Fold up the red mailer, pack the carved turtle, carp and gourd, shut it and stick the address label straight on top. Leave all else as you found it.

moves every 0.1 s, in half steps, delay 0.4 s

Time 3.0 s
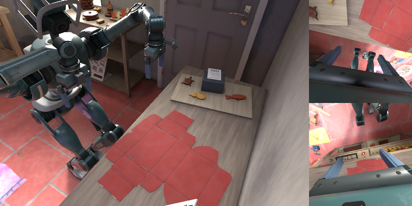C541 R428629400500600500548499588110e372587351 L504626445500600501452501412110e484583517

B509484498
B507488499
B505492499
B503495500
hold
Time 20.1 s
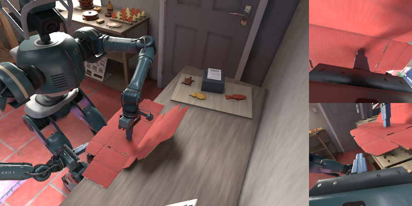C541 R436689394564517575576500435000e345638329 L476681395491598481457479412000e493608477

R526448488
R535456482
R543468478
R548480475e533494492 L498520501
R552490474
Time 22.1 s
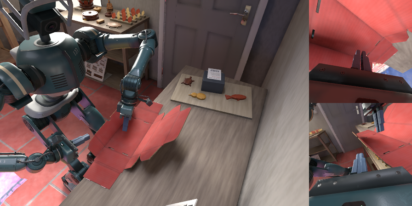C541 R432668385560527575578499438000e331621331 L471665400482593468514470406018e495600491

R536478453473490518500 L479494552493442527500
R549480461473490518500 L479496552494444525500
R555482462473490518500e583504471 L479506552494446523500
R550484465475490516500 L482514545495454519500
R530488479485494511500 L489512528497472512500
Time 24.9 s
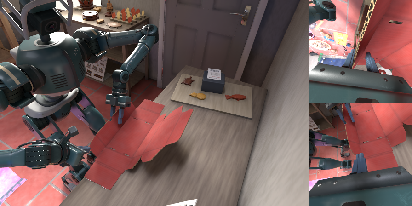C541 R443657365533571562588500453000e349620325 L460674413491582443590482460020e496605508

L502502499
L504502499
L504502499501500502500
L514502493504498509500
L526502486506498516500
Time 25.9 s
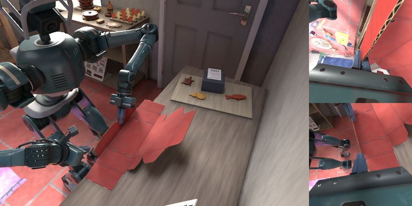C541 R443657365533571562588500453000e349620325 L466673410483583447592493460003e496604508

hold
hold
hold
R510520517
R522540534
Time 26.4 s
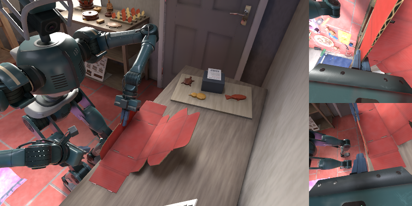C541 R443657365533571562588500453000e349620325 L468673409479583448592499461003e496604506

R526550544
R528546538
R545528509500498500500
R568510484500494500500
R571500489500492500500
R565500506500492498500e573500504
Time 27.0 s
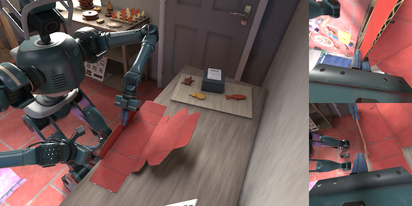C541 R447665372533571563589500453000e355623324 L468673409479583448592499461003e496604506

R555498526500492498500e568496507
R548498541498490500500e564500510
R532500553498486500500
R516500560500480500500 L498502500
R497500561500480498500
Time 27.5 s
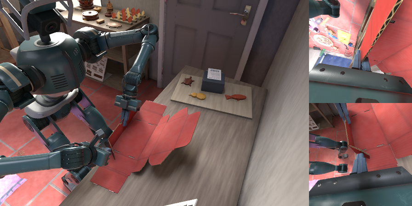C541 R464668373528570565592500460000e374625325 L468673408480583448593499462003e496604506

R482500557500482498500
R481500536500488500500
R487494511
R492466482
R494438459504502499540
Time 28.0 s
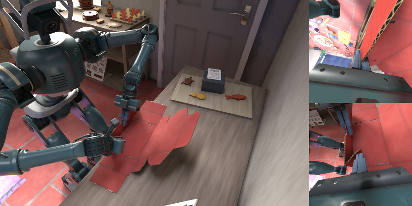C541 R467667388518571568597499475000e385626327 L468673409480583448592499461003e496604506

R505448446514506495540
R516476446523510491540
R522494446527512490540
R522494446530512489540
R522492446530512489540
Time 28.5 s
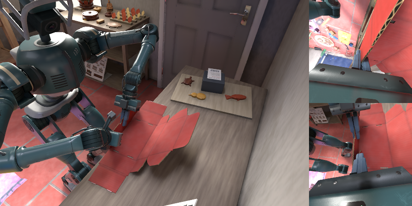C541 R465658383519568571597499476011e381624326 L468673409479583448592499461003e496604506

R522492446528512488540
R524492446528512488540
R524494446530512489540
R527498449530510489540
R533502451530512489533
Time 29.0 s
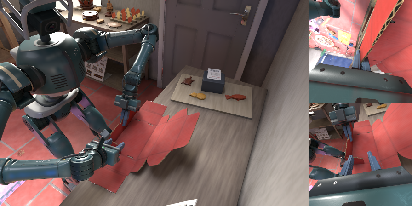C541 R471656368533545583594497465056e377631326 L468673409479583449592499461003e496604506

R539510458528512488500
R544518464525512490500
R553528470518508494500
R556536473
R555534502502498500500
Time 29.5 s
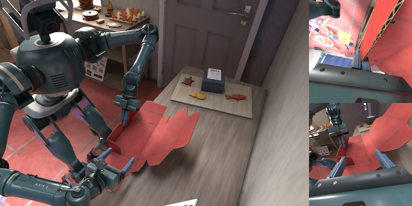C541 R479655354545517588589498454101e383639330 L468673409479583449592499461003e496604506

R546522549500492500500
R542512581498488500500
R540510588498486500500
R521500573500490502500e518498509
R490480547
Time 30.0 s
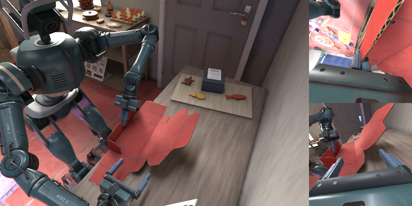C541 R492663352547508588588500453107e402644340 L468673409479583449592499461003e496604506

R463468524500500500500
R454468519
R451476521
R449490522
R447500522
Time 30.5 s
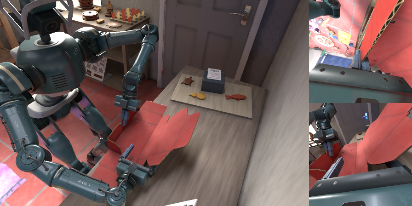C541 R496661370539509591592500460107e400644339 L468673409479583449592499461003e496604506

R445504523
R456506518
R479512509
R496518501500498500500
R500520500
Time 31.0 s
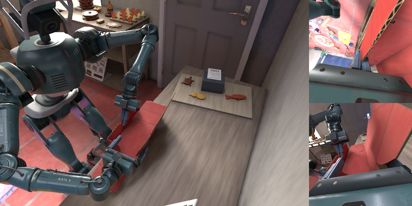C541 R482657376540508591592500460107e384645332 L468673409479583449592499461003e496604506

R500516500
hold
hold
hold
hold
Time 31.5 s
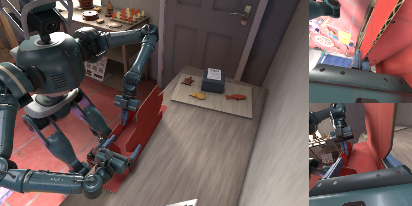C541 R478661378539508592592500461107e381646332 L468673409479583449592499461003e496604506

hold
R500512500 L500502500500498500519
R500514500 L501498502
R500516500 L505478512
L512456526
L515446533
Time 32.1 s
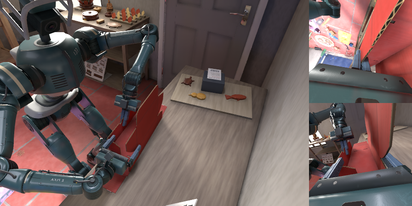C541 R478661378539508592592501461107e382646332 L468673409479583449592499461011e496604506

L514448536500500500478
L510460552496500501500
L510474568493498504500
L514488578490496506500
L517498579491496504500
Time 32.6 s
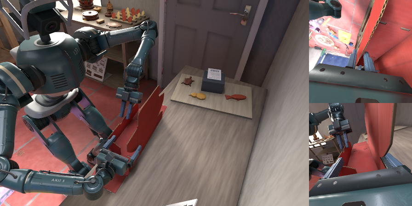C541 R478661377539507592592502461107e382647332 L471662417480583448592499462014e494601516

L519506579491496504500
L520510577491496504500
L521518571491496504500
L518528558493496504500
L507542512493496504500
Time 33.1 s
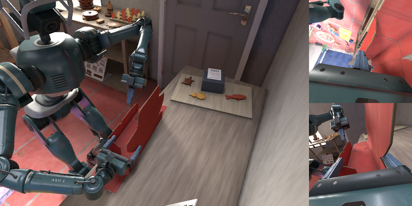C541 R478661377539507592592502461107e382647332 L474660436479577440594499465000e484608543

L504550466493496504500e525504473
L529534452495502503500e540496454
Re497500497 L554512458498506501500e541494451
L556498456500508500500
L540498448500508500500
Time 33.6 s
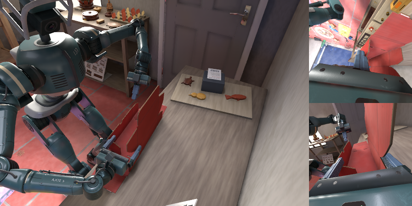C541 R478661377539507592592502461107e382646332 L478670442478571433595500468000e477614553

R497512503 L517500440500508500500
L500500436500510500500
L480500439500516500500
L466500446500520500500
L452500459498520500500
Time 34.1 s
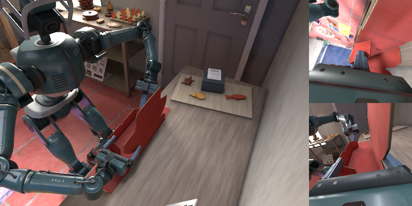C541 R478661377539507592592502461107e382646332 L488670431473571435592500462000e488613538

L445500472498518500500
L462500486500512500500
L488494499
L512466517e493484521
L531440534e485478542
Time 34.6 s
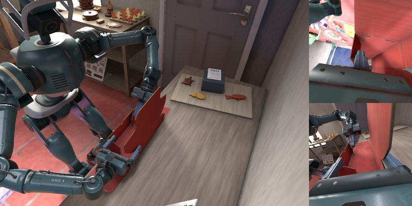C541 R478661378539507592592502461107e382646332 L478670418462571440584500446000e494614525

L558452548495498503500e481496551
L581482553490494506500e479516550
L593500556488492507500e481526543
L596502551488494507500e486526532
L600504537488494507500e498518510
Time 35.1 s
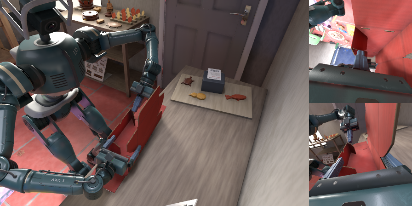C541 R478661378539507592592502461107e382645332 L486661426461569439585500447000e491612531

L605512518488492507500
L598522487488492507500
L583532463488494505500
L536542447493496502500
L484542449498498501500
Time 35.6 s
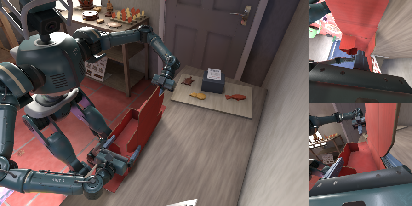C541 R478661378539507592592502461107e382646332 L513662436461558429588500453000e489618536

L446526476493496502500
L428508507486494505500
L428498509482490508500e475506560
L433498487481488510500e480512540
L445498466481482510500e486520521
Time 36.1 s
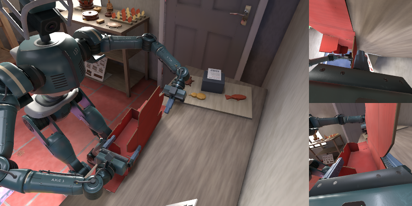C541 R478661378539507592592502461107e382646332 L513671427462551423590500456000e492625527

L458500454484474508500
L475502444489466503500
L490502440496462501500
L509502438500464502500
L524500444500468500500
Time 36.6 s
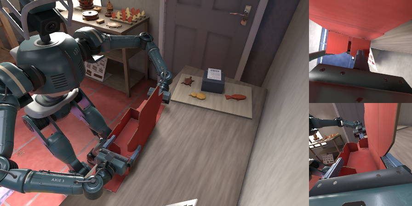C541 R478661378539507592592502461107e382646332 L498670420474535410596500472000e487629537

L523500465500480500500
hold
L491498504
L477492519
L480476548
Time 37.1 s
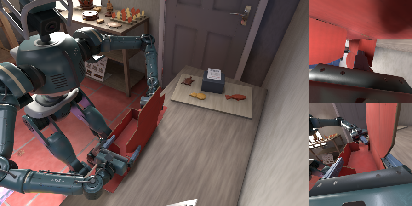C541 R478661378539507592592502461108e382646332 L500670408498534406600500497000e491627530

L493460577
L500454591
L498456588499502496500
L488466565496514476500
L477478544492526457500
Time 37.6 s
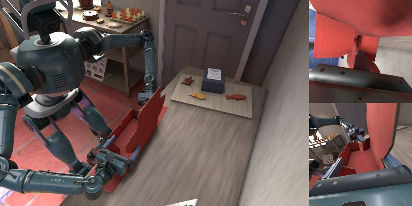C541 R478661378539507592592502461107e382646332 L497665418499534406600500498000e487622539

L469494533490530448500
L467504531489530444500
L468516527489530444500
L469524523489530446500
L470530521489530446500
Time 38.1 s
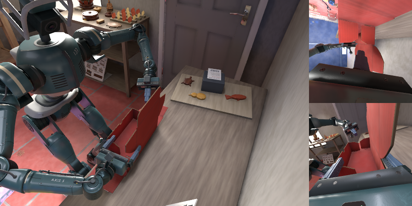C541 R478661378539507592592502461107e382646332 L492658435492530405593468482000e474622556

L472532522487532443500e492504508
L472532522487532443500e494500507
L472532520489530446500
L480526516494522459500
L487518509495514472500
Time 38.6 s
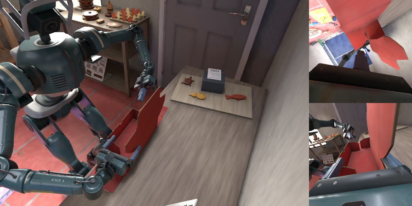C541 R478661378539507592592502461107e382646332 L484664441481527406562429467000e470625560

L492514506495510478500
L492514506497510481500
L490514506497512481500
L489514503498508485500
L492514500496500491500e477540509
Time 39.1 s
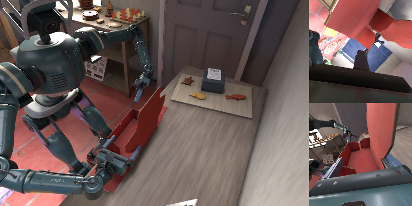C541 R478661378539507592592502461107e382646332 L479670445473529408527411464000e469625560

L496512501496494493500e470542513
L499516506495490495500e463542515
L499516504495490495500e466538512
L500514502495490495500e467534510
L500518502492480498500e456540512
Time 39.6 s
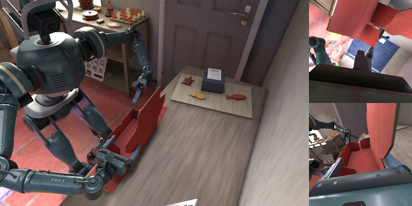C541 R478661378539507592592502461107e382646332 L477673446473529408514407466000e465633562

L504528501489464503500e432556516
L506538500488454507500e411574509
L509548496488454507500e398590495
L507552496488460505500e400588481
L503536497493476504500e436554484
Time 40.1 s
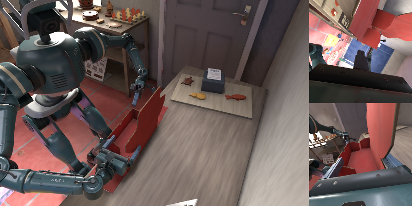C541 R478661378539507592592502461107e382646332 L477678446491523403517405476000e453645566

Le479516493
hold
hold
hold
R500514500 L514502493500502500500e508510492
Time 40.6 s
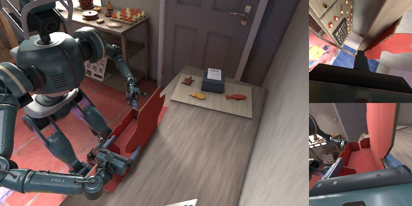C541 R478661378539507592592502461107e382646332 L478687446517516403526404489000e433661563

R500516500 L526506486500504500500e515520481
L531508485500506500500e516524477
L528504486500508498500e514522479
L521480499502512490500e511510490
L512454511504516483500e510494502
L506448518508520477500e514484510
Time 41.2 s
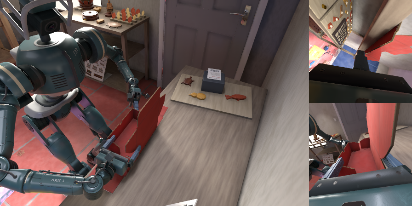C541 R478661378539507592592502461107e382646332 L482688444514515402526404489000e436665560

L508454516509520473513e517486506
L514456512507522473500e529486501
L522454503505522472522e544484497
L529452491505522472500e559484486
L533450477505522472515
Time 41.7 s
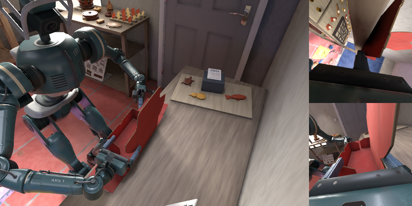C541 R478661377539507592592502461107e382646332 L486679446502519402508402481003e439664560

L534454463507522473500
L534460453507522473515
L531470444507522473500
L526476436507520473515
L523482434507520473500
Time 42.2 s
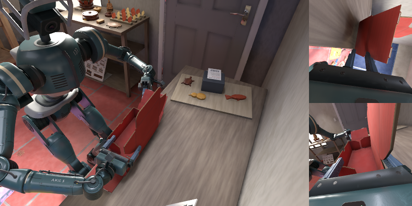C541 R478661378539507592592502461107e382646332 L492667444489525404481405477036e456660555

L514488435508518475511
L486500449512506476500
L459512465518492478500
L461514476520486478500
L479510476520484478500
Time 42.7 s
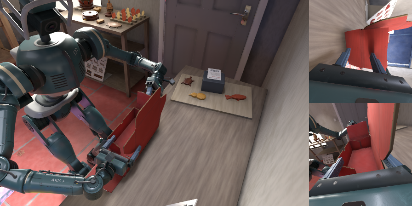C541 R478661378539507592592502461107e382646332 L499660426476537410451416478068e473661536

R500510498 L491510479522484479500
R498504500 L496512484524484479500
L499512487524482479500
R498504501 L500510490524480479497
R498504501 L502512492523480481500
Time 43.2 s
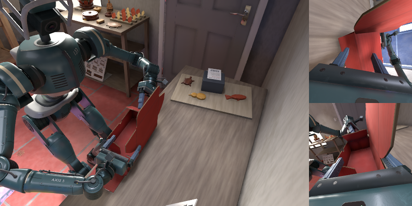C541 R478661378539507592592502461107e382646332 L493663419496556417438433458068e478658533

R495504503 L506514493525480482497
L505516495525480484500
L507518496527480484497
L509526498528480486500
L511526497528480486497
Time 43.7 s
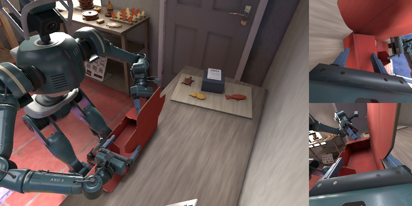C541 R477661378539508592592501460107e381646332 L493665417521571433437457435062e483656522

L511530499528480486500
L512530501528480488493
L511528505523482489500e512480460
L510524509519486490488e516470477
R500508500 L510518511514490495500e513474489
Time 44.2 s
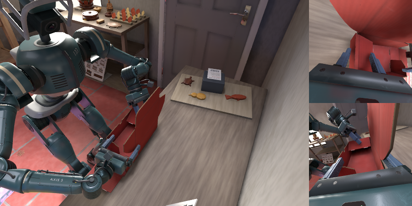C541 R477661378539508592592501461107e381646332 L495669416540579454446480418056e487655507

R500510500 L509510513509494498484e509482498
R500512500 L509506513e508484510
R500514500 L507504512e507486514
L504502507500500500500e504490509
hold
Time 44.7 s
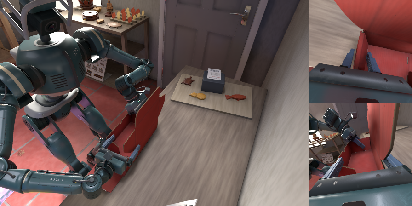C541 R477661378539508592592501461107e381646332 L497675418551582475457500410029e490650501

hold
L503502503500498498474
hold
hold
L504502501502500500500
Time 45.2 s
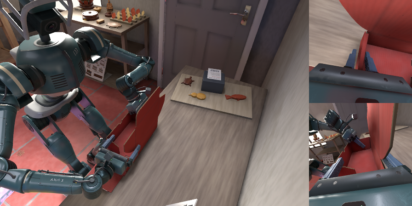C541 R477661378539507592592502461107e381646332 L498676419551582475456500410026e491648503

hold
hold
hold
hold
L502508499501500502509
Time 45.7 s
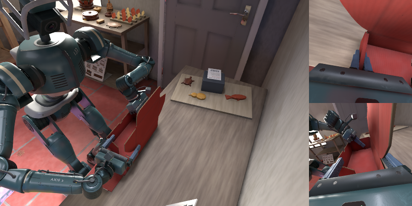C541 R477661378539507592592502461107e381646332 L498676420552582475457500410009e491648503

L502514499
L502520500501502502500
L502522500500502500500
L502524500
L502528500
L502532500
L504534501
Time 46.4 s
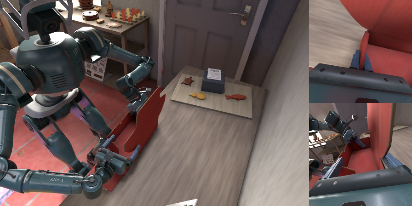C541 R477661378539507592592502461107e381646332 L499677419552582475456500410010e491648504

L504540501
L504542499
L504544499
hold
hold
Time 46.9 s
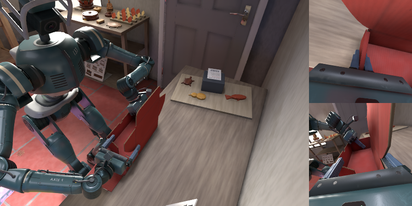C541 R477661378539507592592501460107e381646332 L498678420551583475456500410010e490649504

hold
hold
R506512510 L506532500499502496490
R511508515 L506524500
R510492500 L506514500
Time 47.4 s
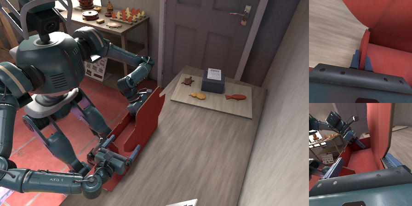C541 R477661378539507592592501460107e381646332 L498678420550583475456500410010e490649504

R505478472 L506506500
R486470439 L504504499
R466478421498500500460 L504504499
R463488435493500502460
R470494462486500505460
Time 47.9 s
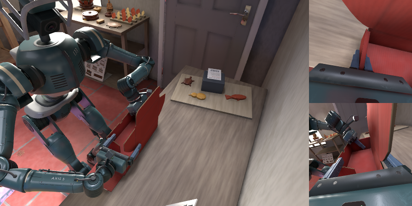C541 R478658376539508592592500461107e382645331 L499678420550583475456500410009e491648504

R482498473482500506460
R489502468482500508460
R502506466484500508460
R512510468484500508460
R520510470484500508460
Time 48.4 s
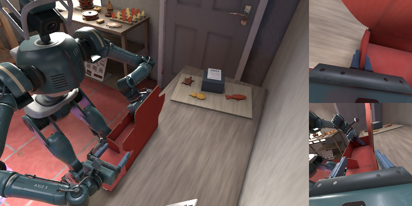C541 R470655362539519590592499461070e375639328 L499678420550583475455500411009e491648504

R522512470482500508460
R525516475482498508462
R528516478484500508500
R529518483484500508500
R531518485482500506500
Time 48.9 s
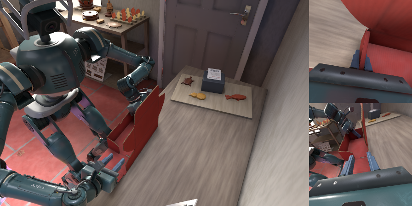C541 R473657354537535586592500461029e381635328 L499678420550583475455500410009e491648504

R532520487482500506500
R532522496484500506500
R525530523490500506500
R515538549498500501500e501508502
R480526555507502498500
